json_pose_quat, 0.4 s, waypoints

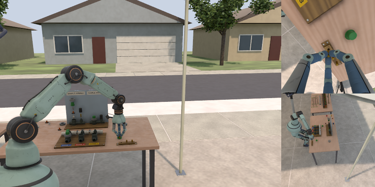R 338 -447 72, 0 0 -100, 56 -83 0, 5, tips 0 -9 146, 9 5 147, -9 6 147. Base. Camera -1051 -534 685, 97 -4 -23, -4 -100 -1
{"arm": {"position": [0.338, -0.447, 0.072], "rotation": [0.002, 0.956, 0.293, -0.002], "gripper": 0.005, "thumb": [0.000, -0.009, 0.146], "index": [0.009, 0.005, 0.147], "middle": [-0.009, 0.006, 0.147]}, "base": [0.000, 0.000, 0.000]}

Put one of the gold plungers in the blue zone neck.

{"arm": {"position": [0.363, -0.360, 0.108], "rotation": [0.001, 0.953, 0.303, -0.003], "gripper": 0.000, "thumb": [0.000, -0.006, 0.145], "index": [0.005, 0.003, 0.144], "middle": [-0.005, 0.003, 0.145]}}
